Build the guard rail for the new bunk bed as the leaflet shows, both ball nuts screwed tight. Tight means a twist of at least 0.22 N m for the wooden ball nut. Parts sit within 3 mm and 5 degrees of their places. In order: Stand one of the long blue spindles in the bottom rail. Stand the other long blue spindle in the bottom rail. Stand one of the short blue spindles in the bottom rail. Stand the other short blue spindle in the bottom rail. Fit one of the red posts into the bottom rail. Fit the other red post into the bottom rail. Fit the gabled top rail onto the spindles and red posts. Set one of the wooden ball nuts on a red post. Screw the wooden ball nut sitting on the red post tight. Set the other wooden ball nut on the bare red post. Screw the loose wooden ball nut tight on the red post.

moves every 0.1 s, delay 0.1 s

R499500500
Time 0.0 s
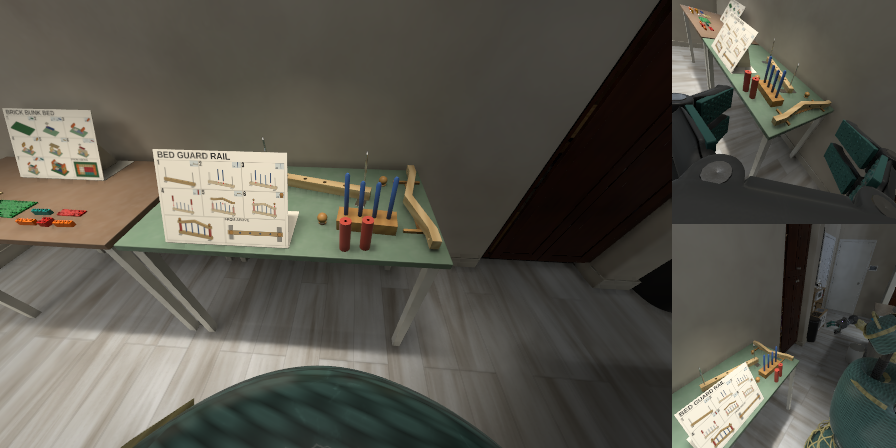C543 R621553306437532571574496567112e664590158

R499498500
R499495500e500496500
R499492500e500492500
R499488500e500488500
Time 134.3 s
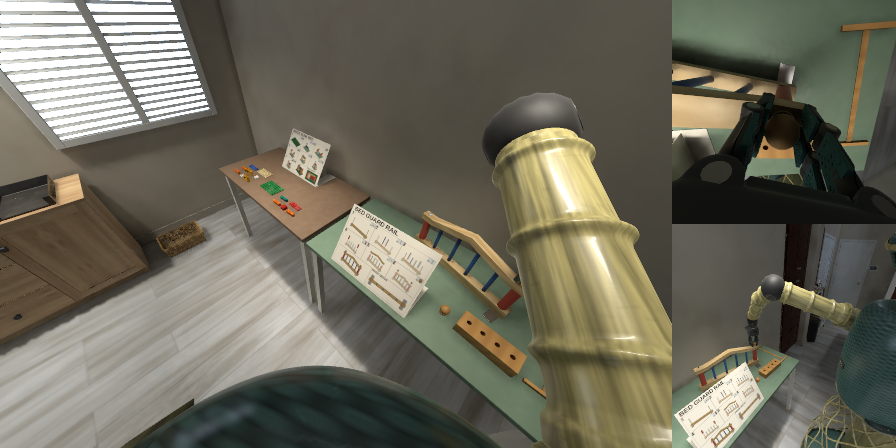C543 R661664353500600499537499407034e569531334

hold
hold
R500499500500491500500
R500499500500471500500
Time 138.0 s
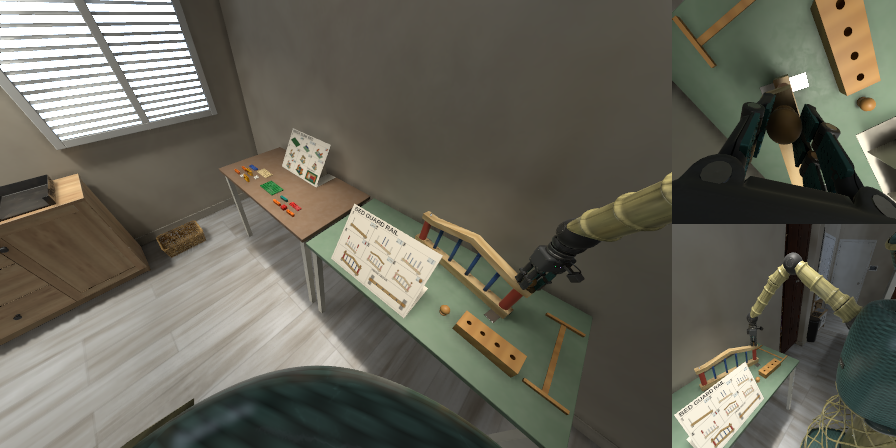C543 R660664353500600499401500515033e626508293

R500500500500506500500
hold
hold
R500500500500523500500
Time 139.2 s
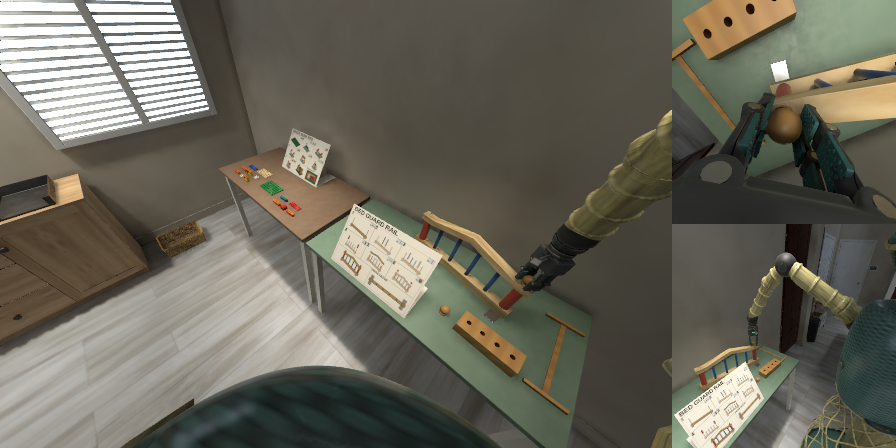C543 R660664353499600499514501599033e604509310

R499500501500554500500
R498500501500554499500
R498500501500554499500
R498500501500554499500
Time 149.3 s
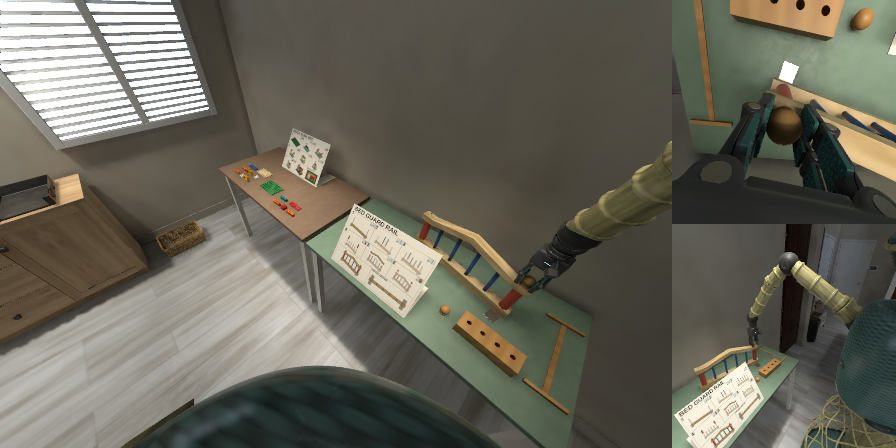C543 R660665353498600500447499584033e614508303

R499499500500520500500
R499499501500517500500
R499499500500494500500
hold
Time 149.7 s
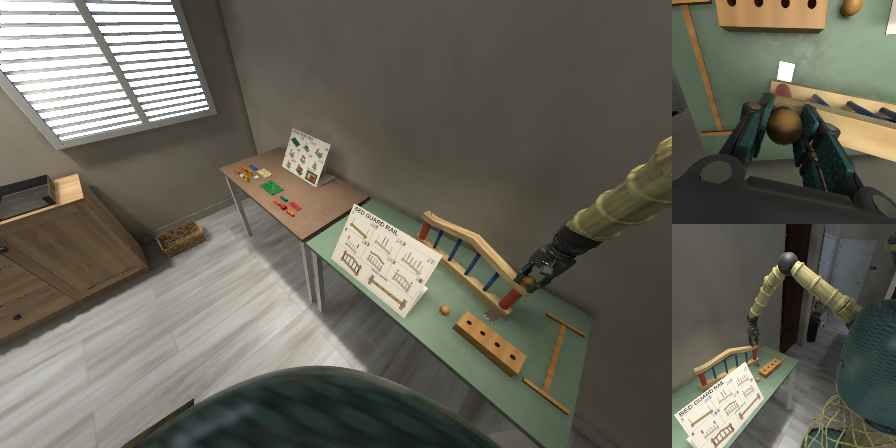C543 R660665353498600500460499592034e612508304

hold
hold
hold
R499499500500509500500
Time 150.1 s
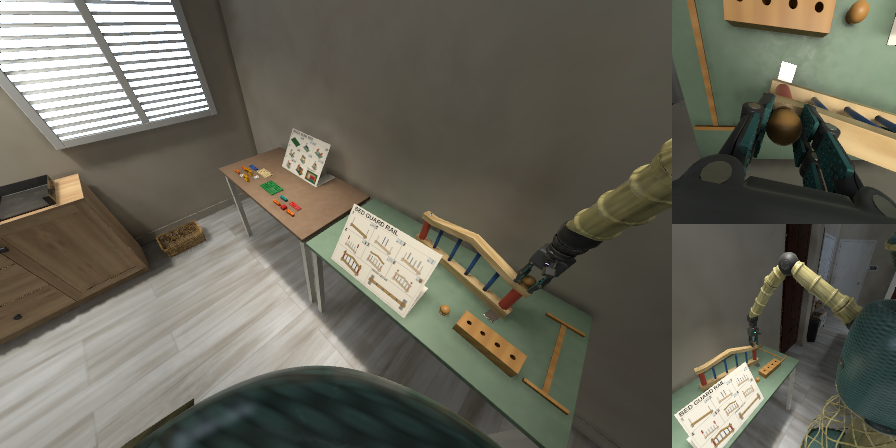C543 R660665353497600500453499588034e613508303

R499499500500520500500
R499499500499518500500
hold
hold
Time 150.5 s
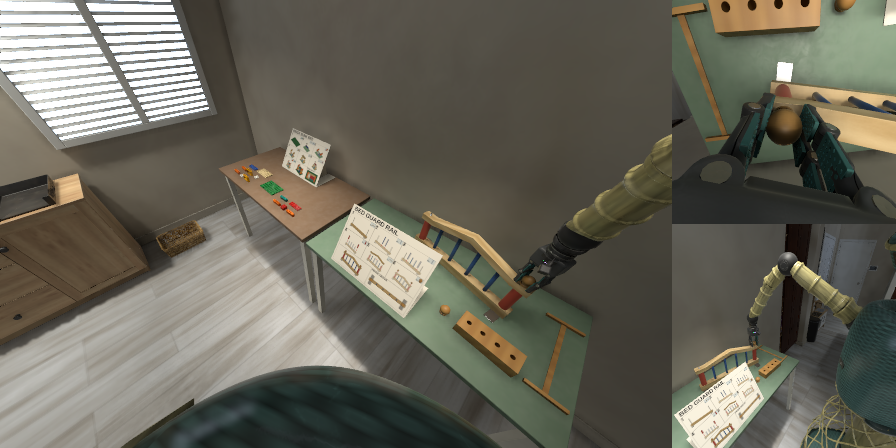C543 R660665353497600500469499595033e611508305

hold
R500499500500502499523
hold
R500500500500501500500
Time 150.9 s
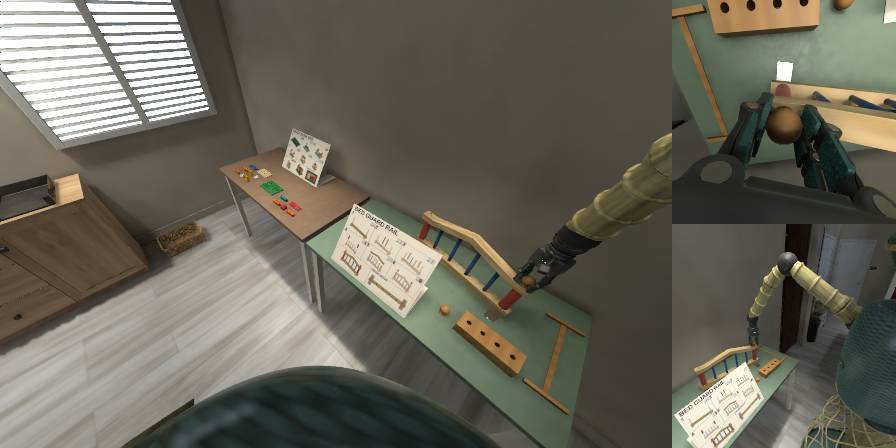C543 R660665353498600500470500596045e610508306

hold
R500500500
hold
hold
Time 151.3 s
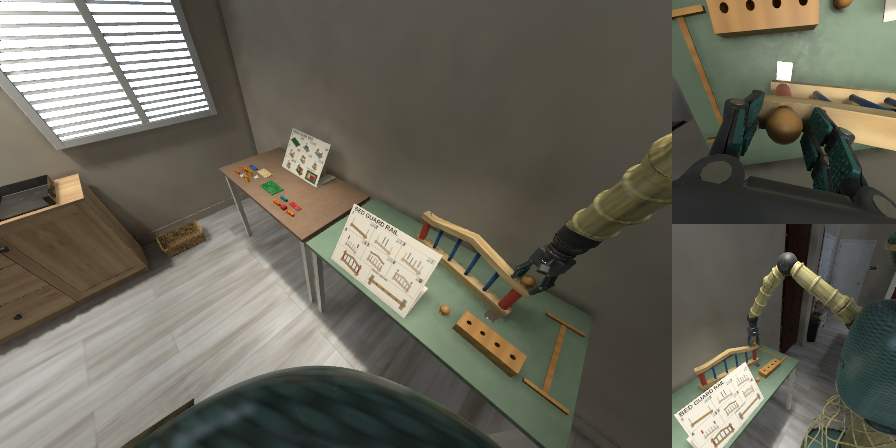C543 R660665353497600500471500596056e610508306

hold
hold
R499500500500500500475
hold
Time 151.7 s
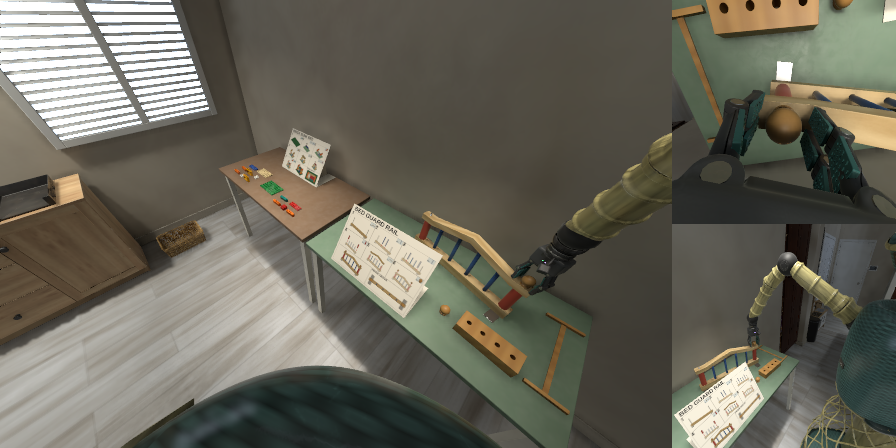C543 R660665353498600500471500596056e610508306

hold
hold
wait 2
R500499500500504500500
R500499500500507500500
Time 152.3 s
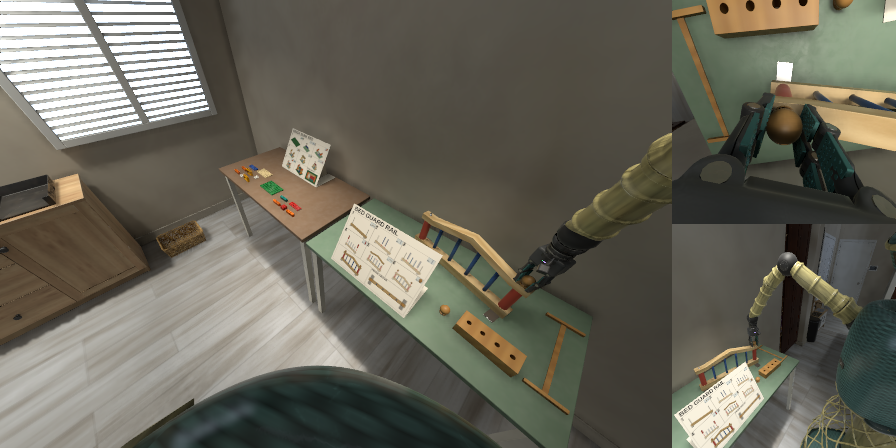C543 R660665353498600500471500596034e610508306

R500499500500505500500
hold
R499499500500501500500
hold
hold
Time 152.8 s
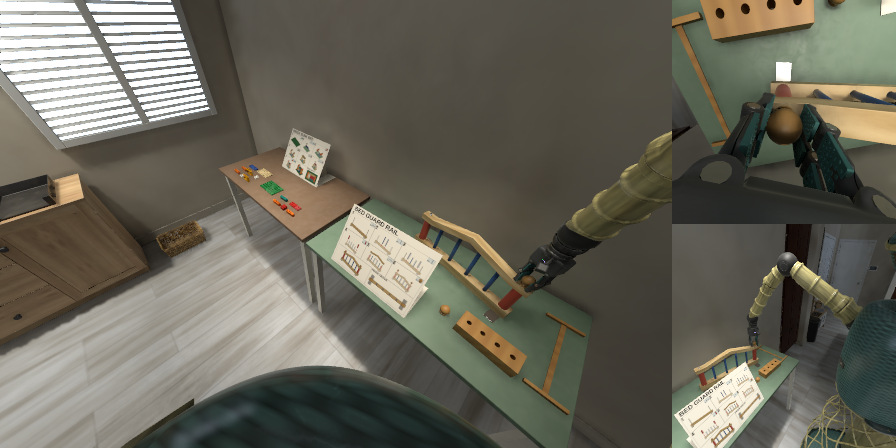C543 R660665353497600500477500597034e609508307

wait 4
R499499500500504500493
R499499500500507500500
hold
R499499501500503500504
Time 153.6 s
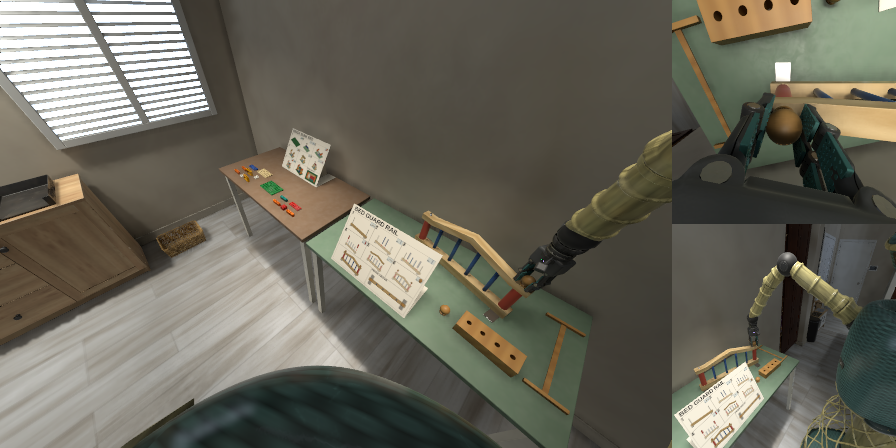C543 R660665353497600500481500598034e609508307

hold
hold
hold
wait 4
R499499500500501500522
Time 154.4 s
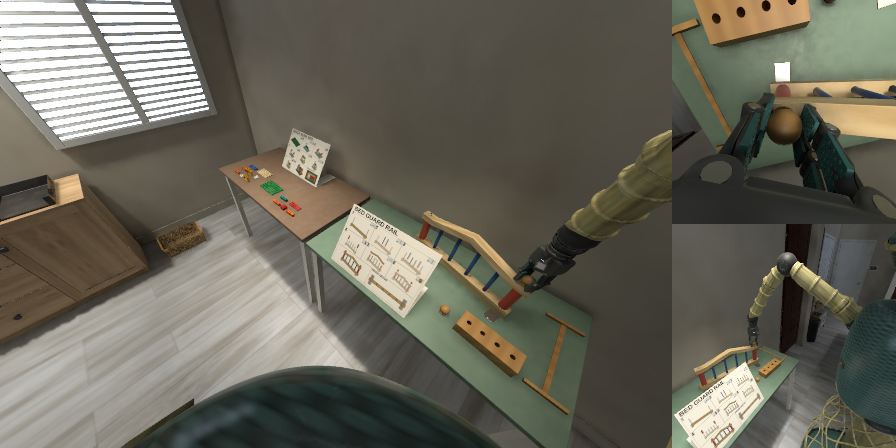C543 R660665353497600500483500598034e608509307

hold
hold
hold
hold
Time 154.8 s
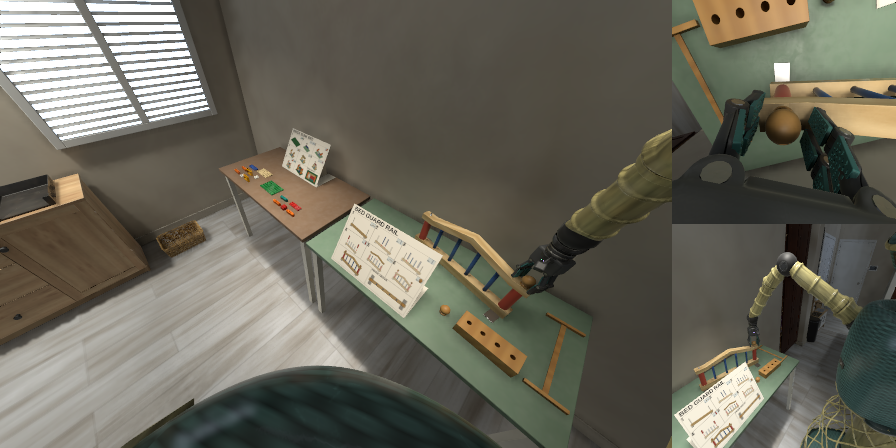C543 R659665353497600500483500599056e608508307

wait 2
R500491500
R500482500
R498472500
R496467499500499500504
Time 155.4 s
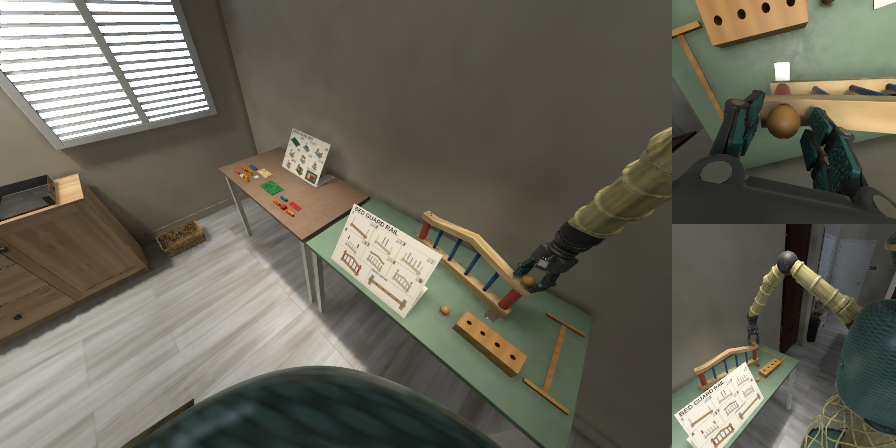C543 R660661353497600500483500599056e607506306

R492473500500496500500
R487483500500491500500
R476489499500483500500
R466490499500476500500
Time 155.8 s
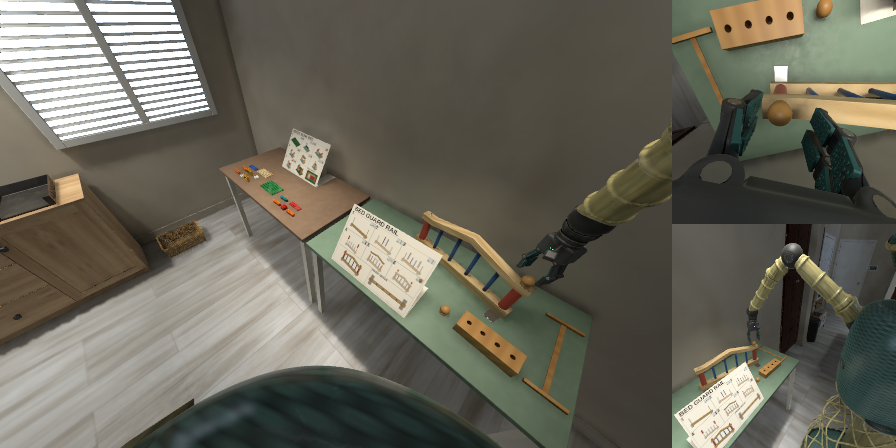C543 R656650353497600500477499597060e603498302

R458491499500471499500
R453494499500468499500
R455503500500467500500
R461514500500467500500
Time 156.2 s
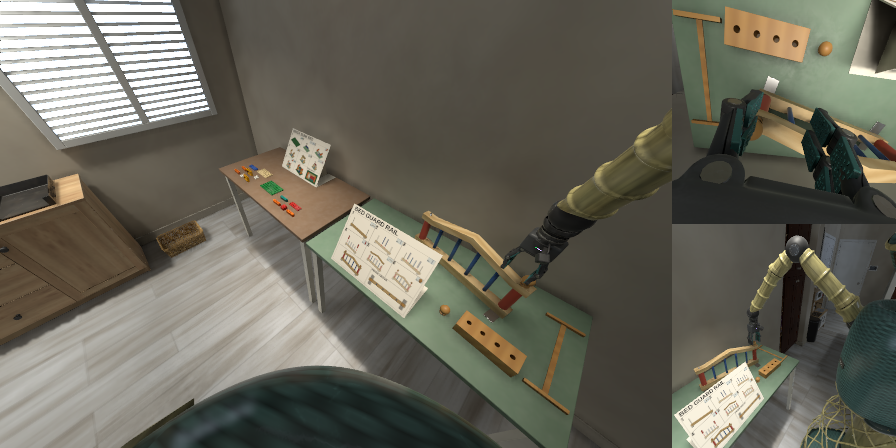C543 R639647353499600500439499579060e598490299

R467527499500466500500
R470536499500466500500
R471541499500467500500
R472544500500467500500
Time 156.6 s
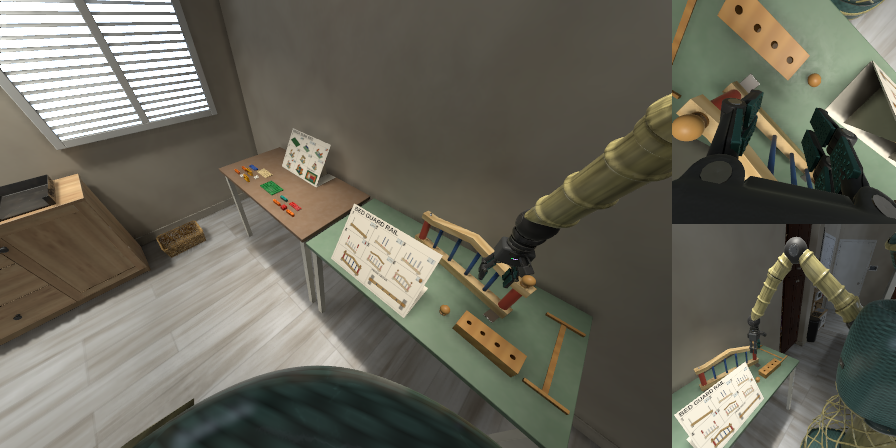C543 R624657353499600499408500539060e599493301

R473545500500467500500
R474545500501467500500
R475542499501469500500
R478537499501472500500
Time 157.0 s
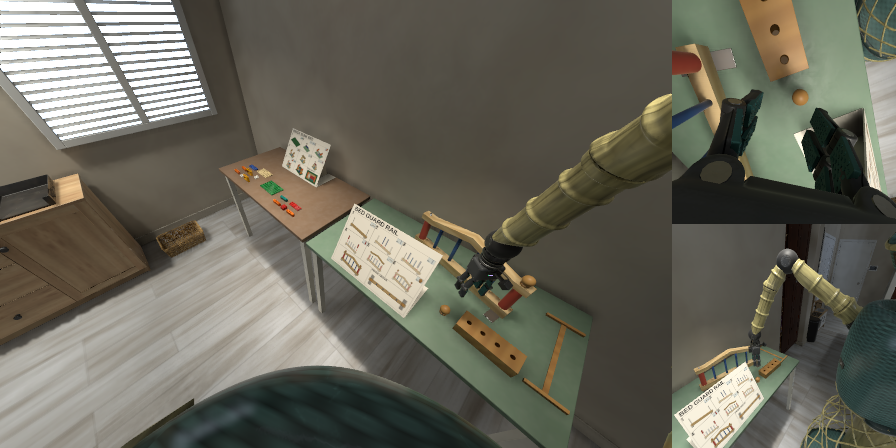C543 R612676353500600499401500490060e601507310

R484529499501478500500
R490522500500485500500
R494519500500492500500
R496520500
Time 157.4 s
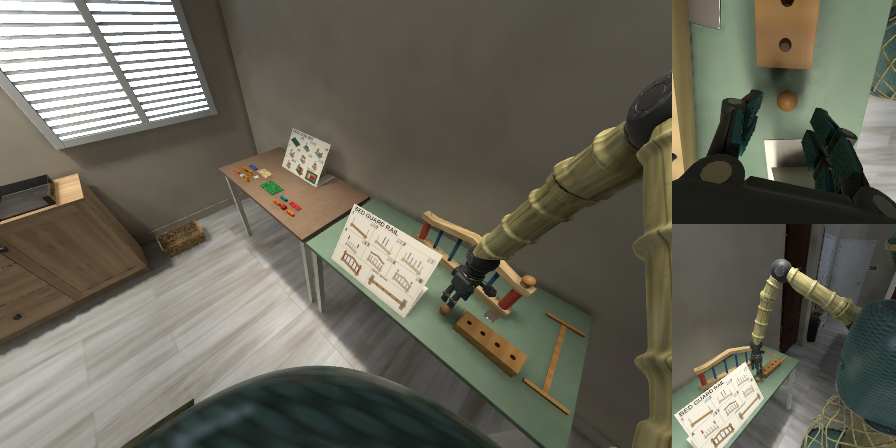C543 R605690353500600499410499457060e601517317

R497520500
R498517500
R499510499
R500503499
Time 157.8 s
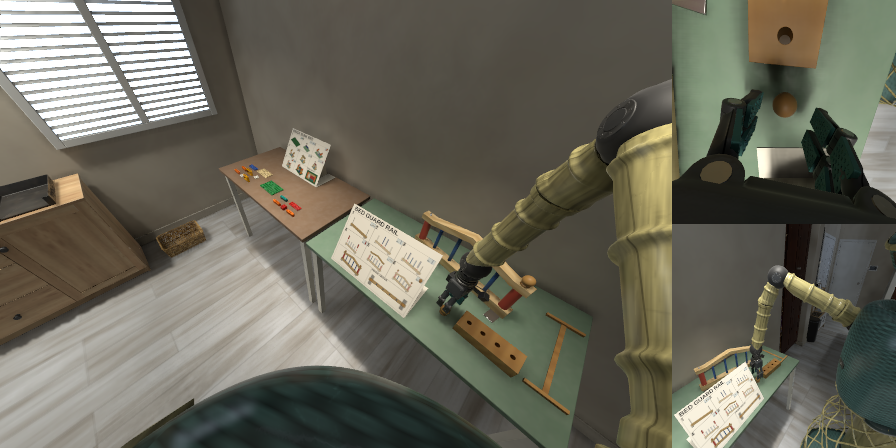C543 R604698353500600499411499455060e600524321

hold
hold
hold
hold
R500500500
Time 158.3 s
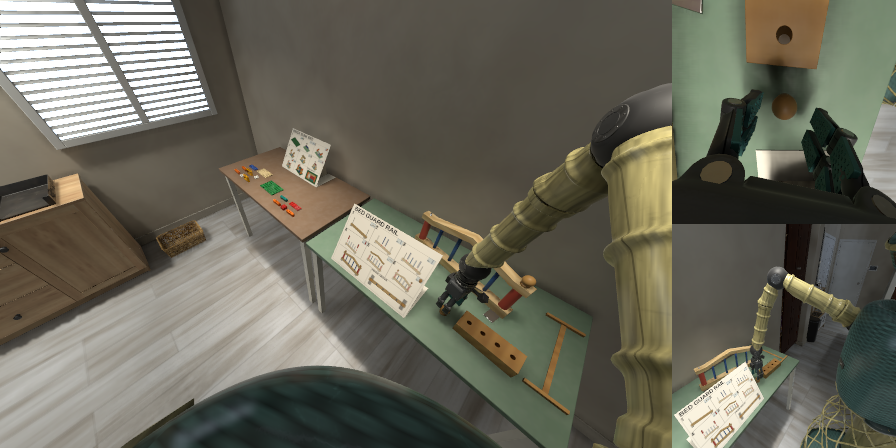C543 R604699353500600499411499455060e600525321

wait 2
R500507500500499500500
R500514500
R500522499
R500526499
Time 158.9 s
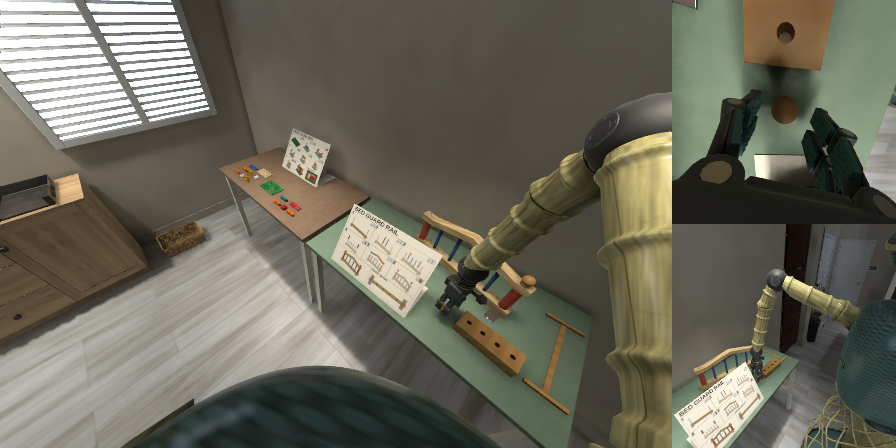C543 R604703353500600499411499454060e601528322

R499523500
R499517500
R500509499
hold
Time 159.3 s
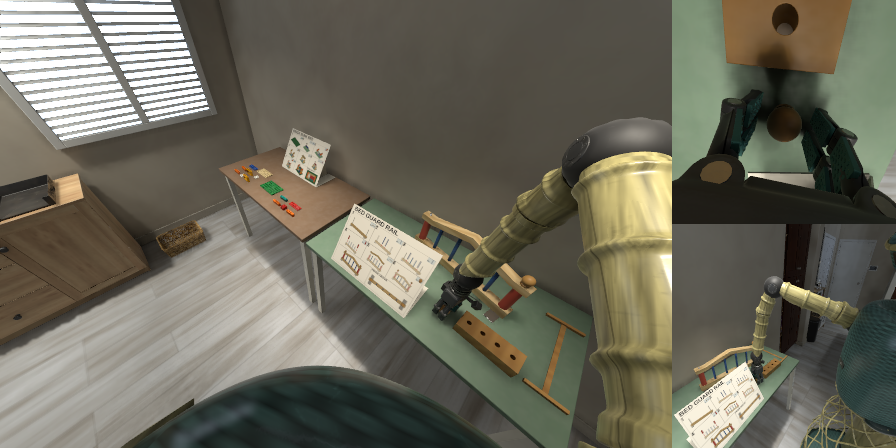C543 R604713352500600499411499454060e601537326

hold
R499500500500500500460
R499500500500500500460
R499500500500500500460
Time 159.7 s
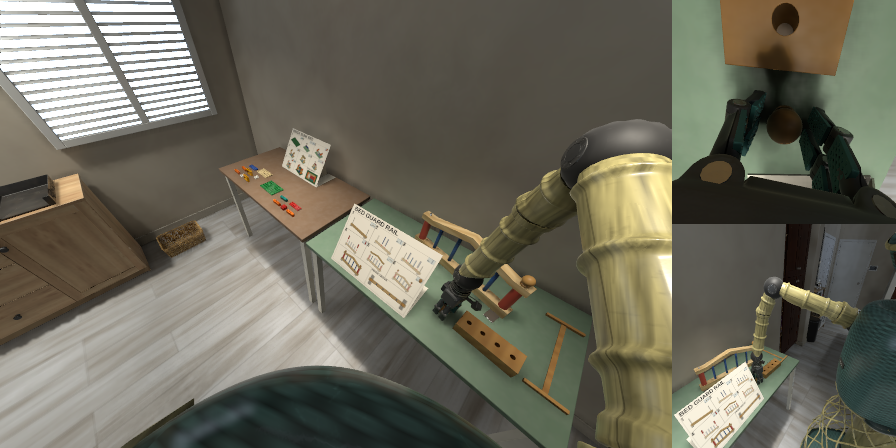C543 R604713352500600499411499454043e601538326

R500499500500500500465
hold
hold
hold
R500492500
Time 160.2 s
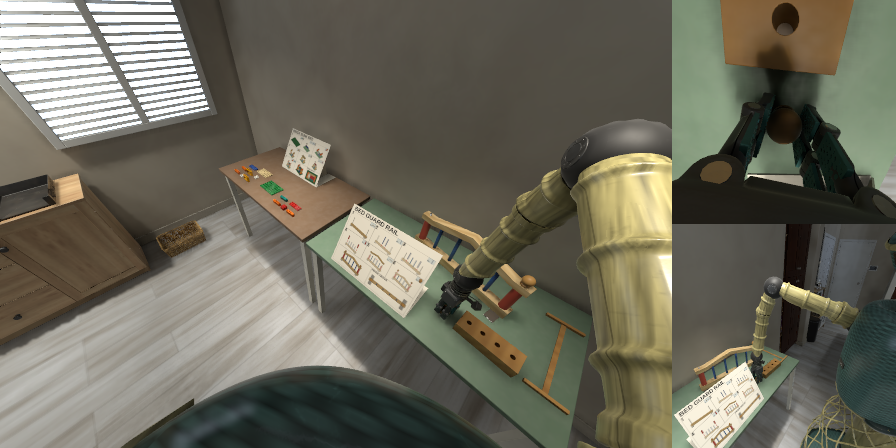C543 R604713352500600499411499454034e601537326

R500483500
R500473501500499500500
R501467502500498500500
R505464507500494500500
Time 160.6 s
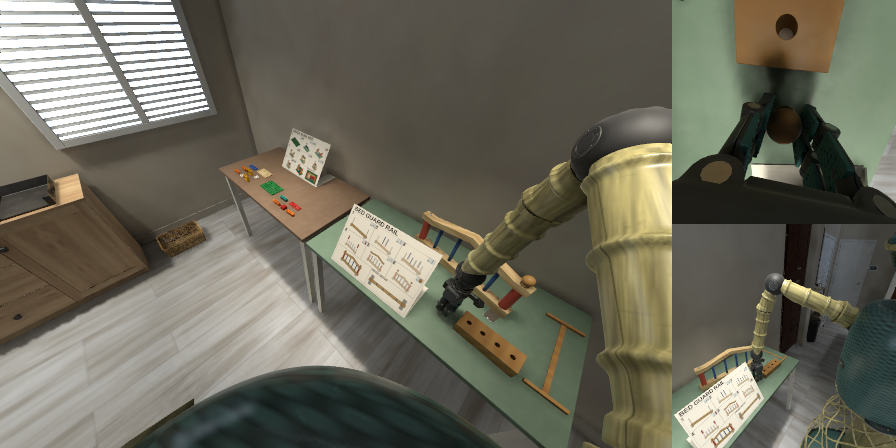C543 R604706352500600500412499453034e601531324

R508463511499489500500
R510458515499485500500
R512454518500483500500
R513451519500483500500
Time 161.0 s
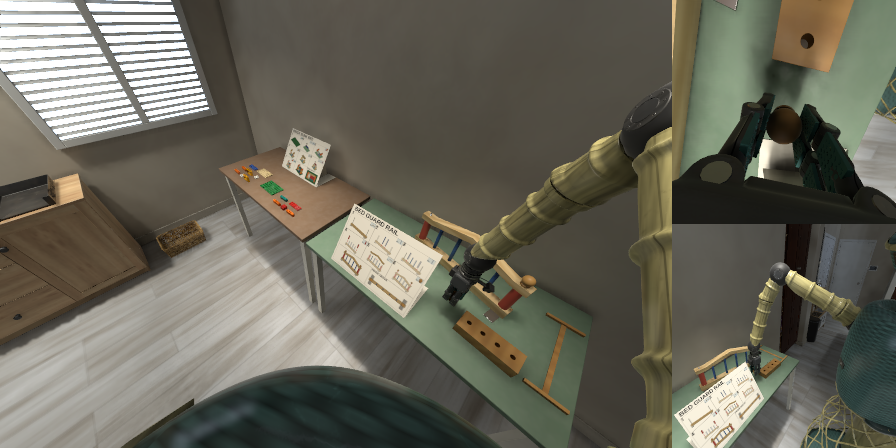C543 R607690357500600499419499441034e604519316

R513451519499483500500
R513452520500482500500
R512454521500482500500
R510458524500482500500
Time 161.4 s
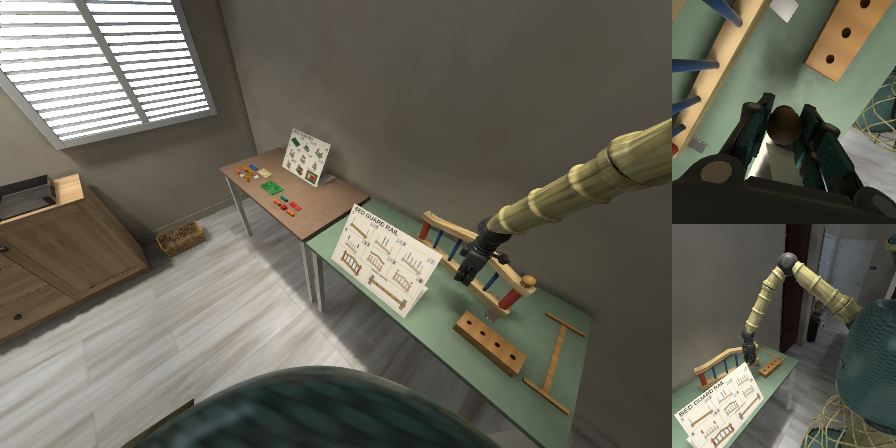C543 R613669365500600499438499422034e613508304

R507462528499482500500
R505469533500482500500
R503476536500482500500
R500483539500482500500
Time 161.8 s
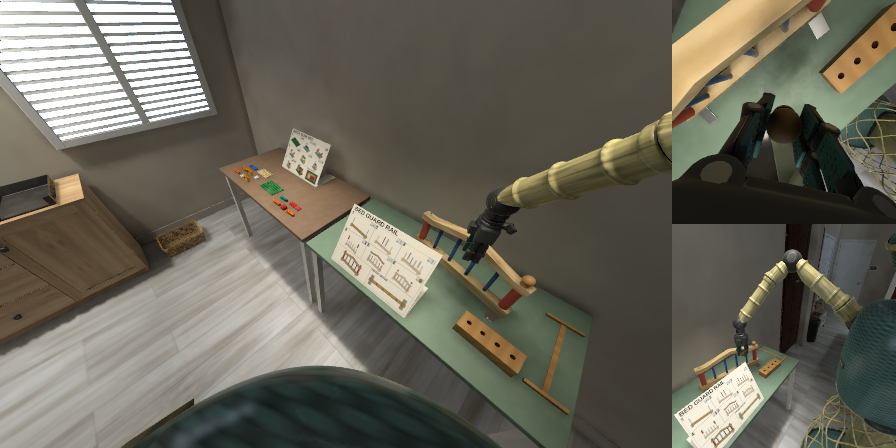C543 R617652378500600499462499407034e619505297

R497487543500482500500
R494494548500482500500
R492499551501482500500
R491503552501482500500
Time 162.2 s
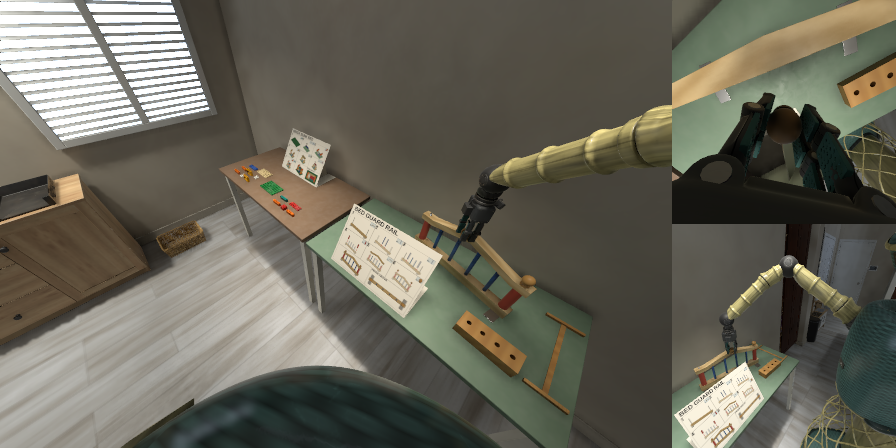C543 R616646396500600498489498401034e620514303

R490505551501482500500
R489506552501483500500
R489506553501483500500
R489506552501482500500
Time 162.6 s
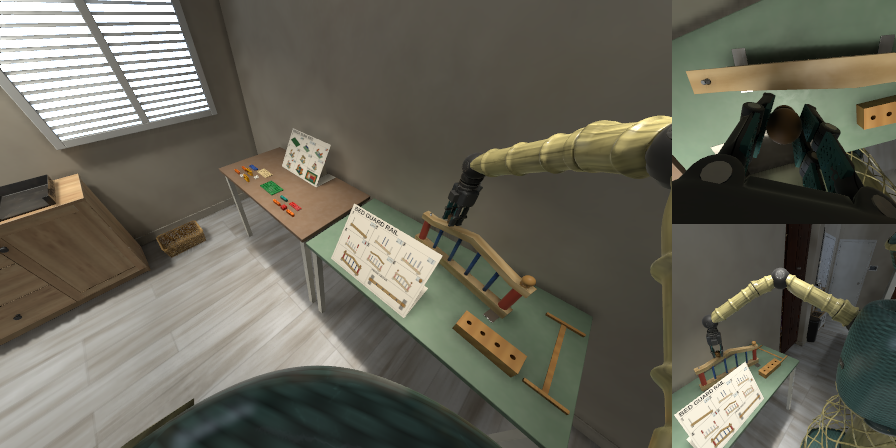C543 R613648419499600498516498401034e614530316

R490507550502483500500
R492508542502485499500
R493509532501488499500
R495511522501493499500
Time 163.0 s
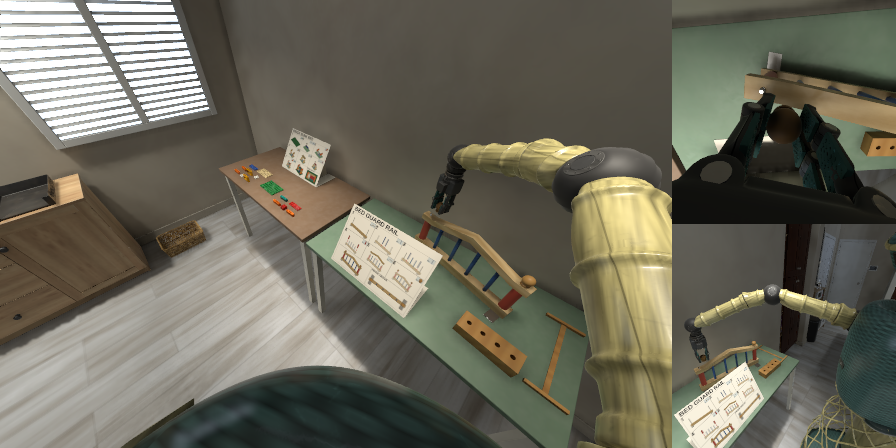C543 R610651440499600498540499408033e603550328

R497514513501496499500
R499516507
R500516503
R499511501
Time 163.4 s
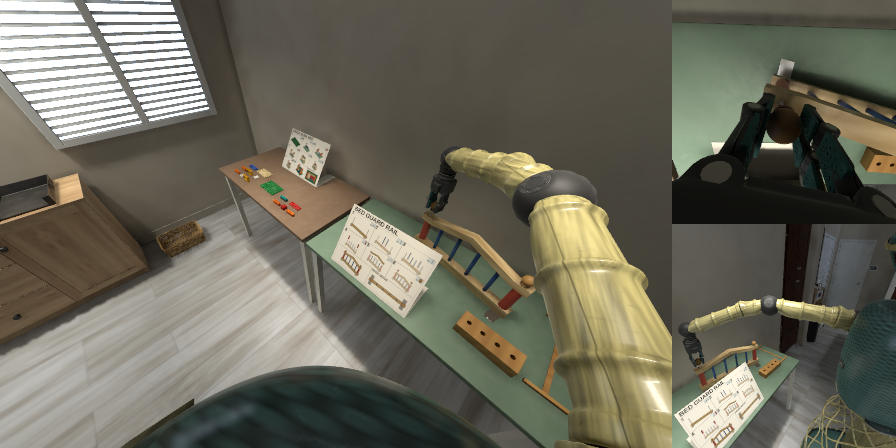C543 R608656446500600499547499412033e597562333

hold
hold
hold
hold
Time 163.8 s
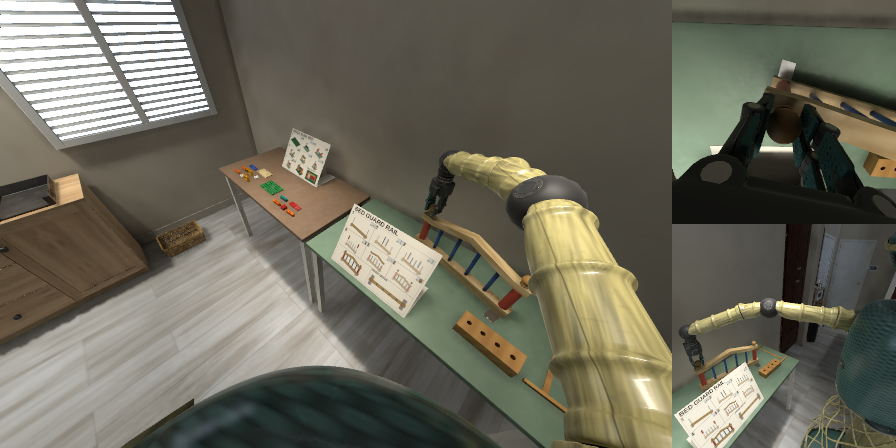C543 R608659447500600499547499412033e596564333

R500501501
R499503502
R499505502
R500505501501500500500
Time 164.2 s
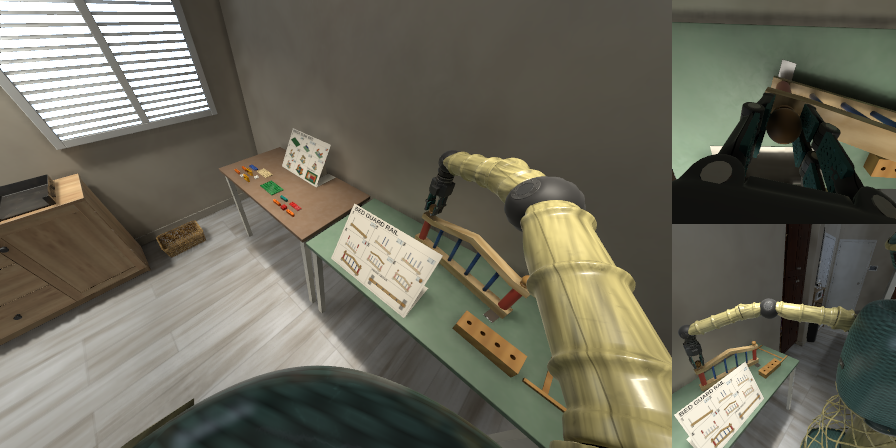C543 R608660447500600499547499412033e595566334

R500504500
R500504500
R500505500
R499506500
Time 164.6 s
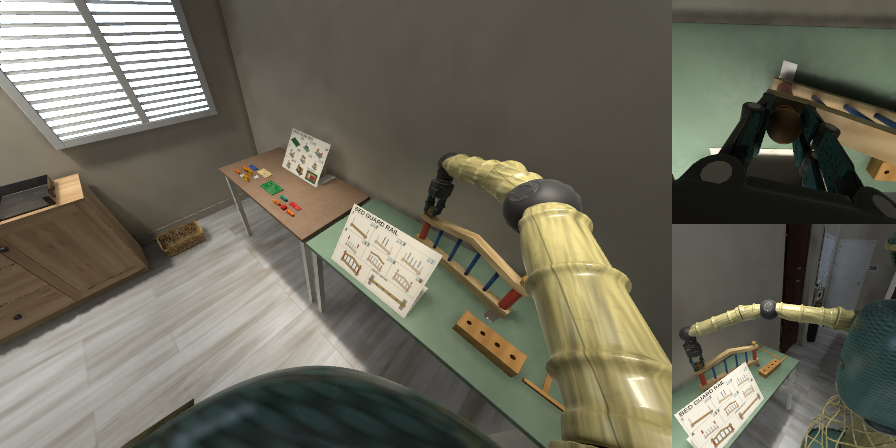C543 R608662448500600500547500411033e595567334

R500505500
R500504499
hold
hold
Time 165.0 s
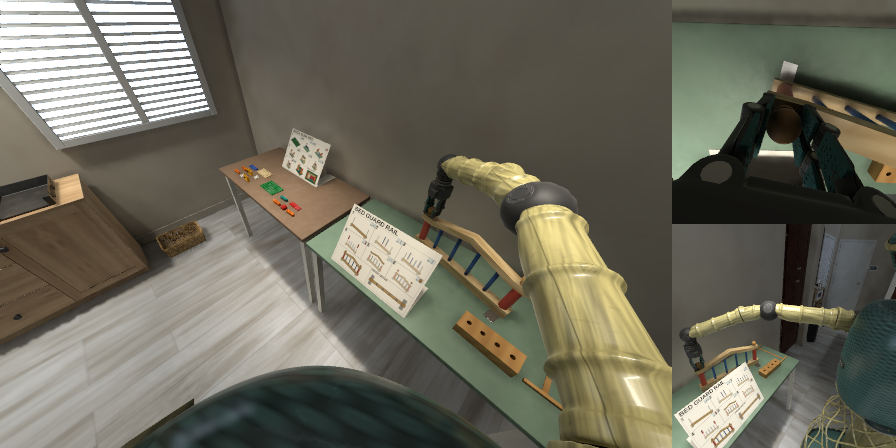C543 R608663448500600500547500411034e595569334

R499505500500522501500
R499505500500543501500
R499505500500552501500e498501501
R499505500500553501500
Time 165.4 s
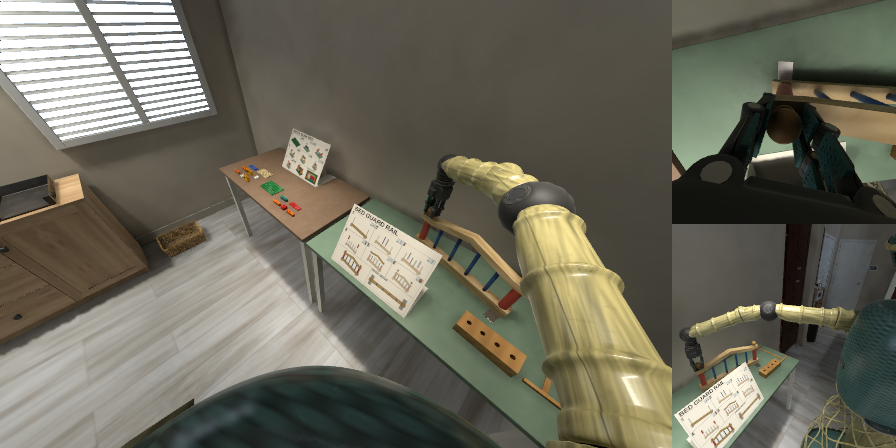C543 R608663448500600500517500402034e594568335

R499505500500552501500
R499504500500552500500
R499504500500552500500
R499504500500552501500
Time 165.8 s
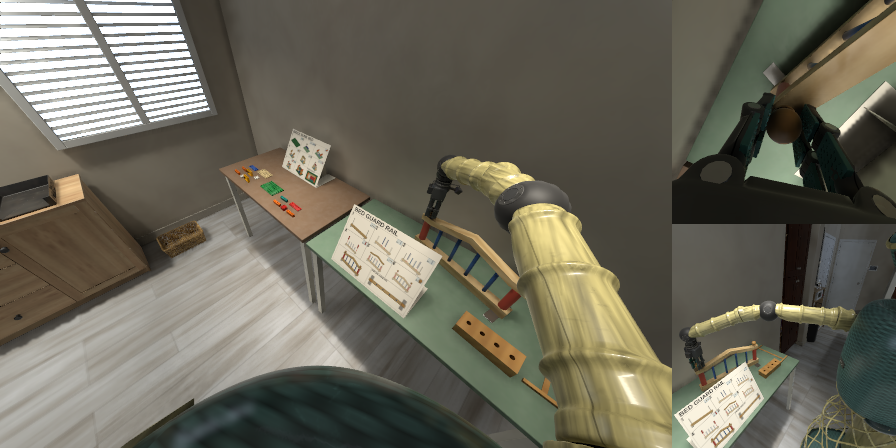C543 R608664448500600500443500418034e592568335

R499504500500553500500
R499504500500553500500
R499504500500552500500
R499504500500553500500e497499499
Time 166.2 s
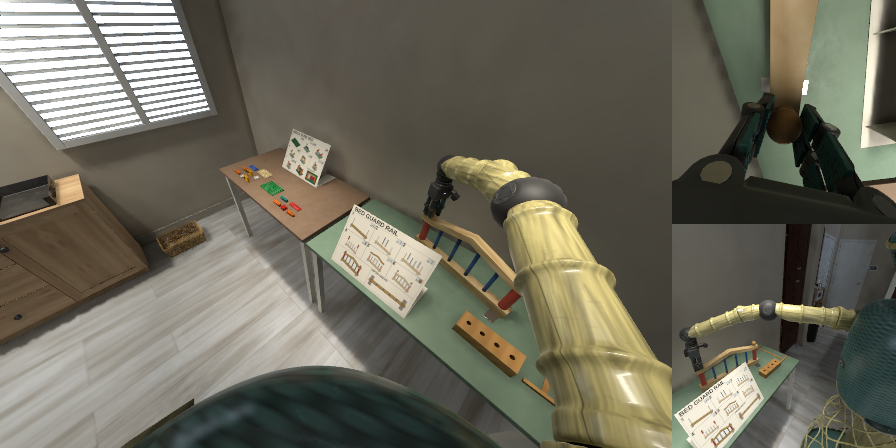C543 R608664448500600500402500482034e590567336

R499504500501553501500
R499504500501553501500
R498504500500554501500
R498504500500555501500
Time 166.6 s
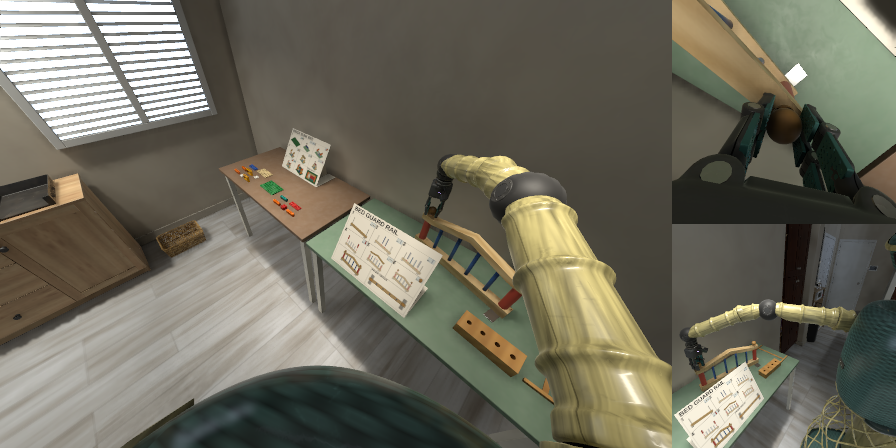C543 R608663448500600500418500557034e588564337

R498504500500555501500
R498504500501554501500
R498504500501555501500
R498504500501555501500
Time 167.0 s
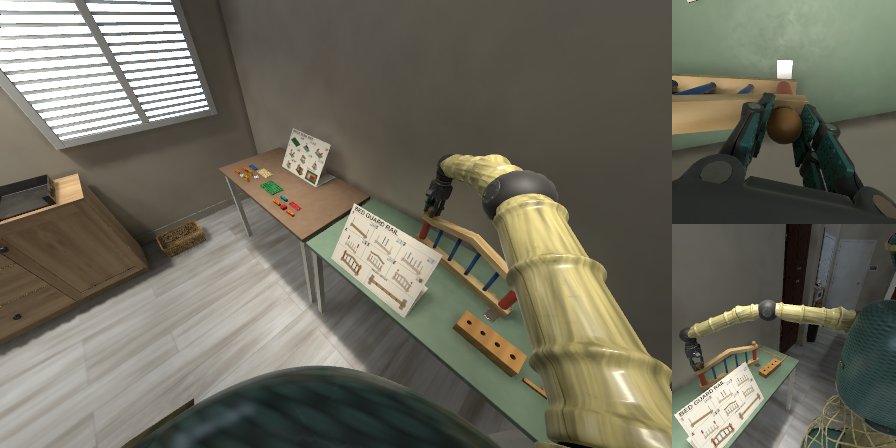C543 R609663448501600500485500599034e585564337

R498504500501555501500
R498504500501555501500
R498504501501555500500
R498504501501546500500
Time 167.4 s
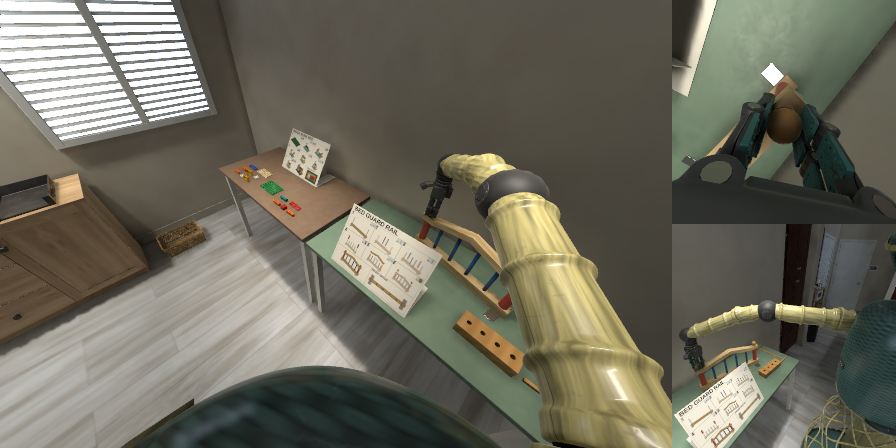C543 R609664448500600500562500578034e581564338

R498504501501525500500
R498504500500508500500
hold
hold
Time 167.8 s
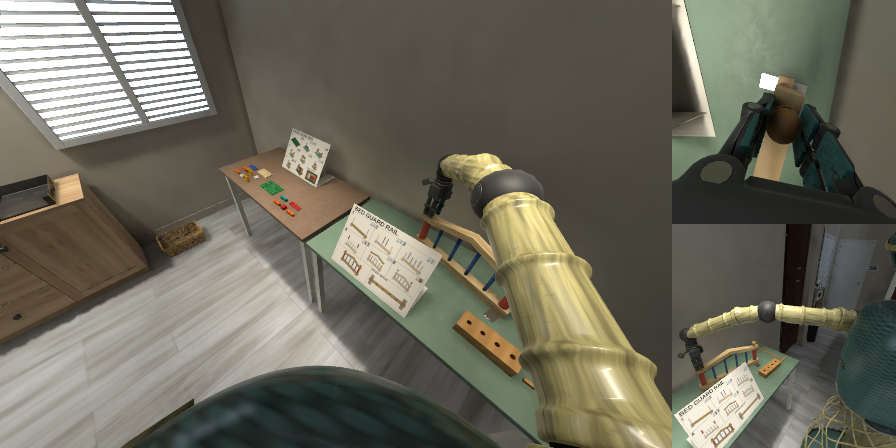C543 R609664448500600500589500546034e580564339

R500500500
hold
hold
hold
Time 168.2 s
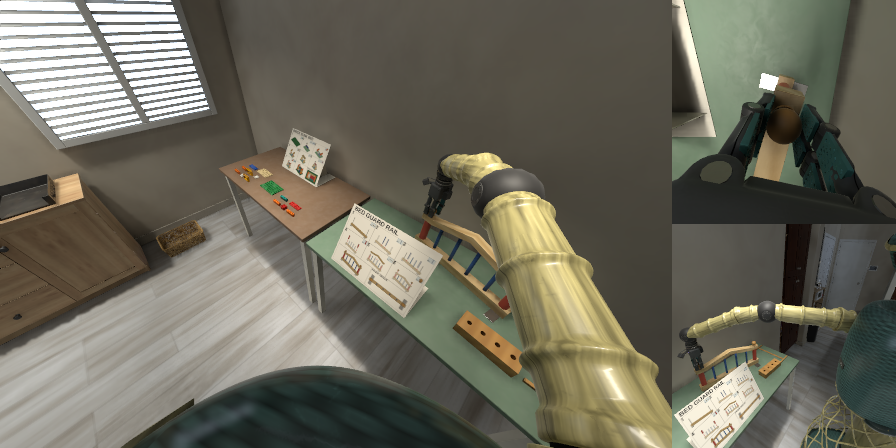C543 R609663447500600499589500545034e580563339

R499500501500500500513
hold
hold
hold
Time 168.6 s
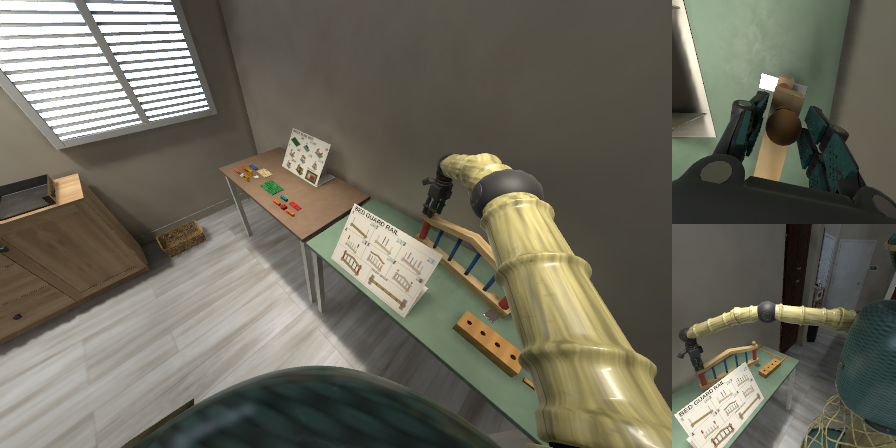C543 R609664448500600499589500545047e580564339

R500500499500495500500
R499501500500475500500
R498503500500455500500
R499502500500447499500
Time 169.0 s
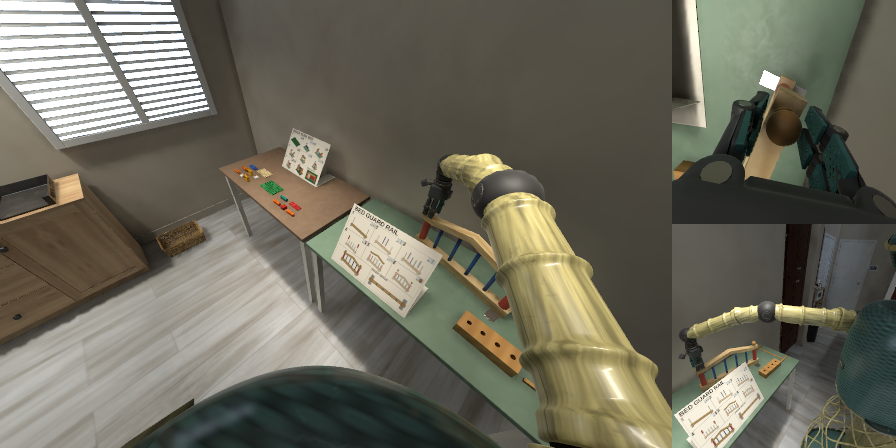C543 R608664448500600500575500566047e580564339

R499500500500447500500
R499499500500448500500
R500500499500448500500
R500500500500448500500
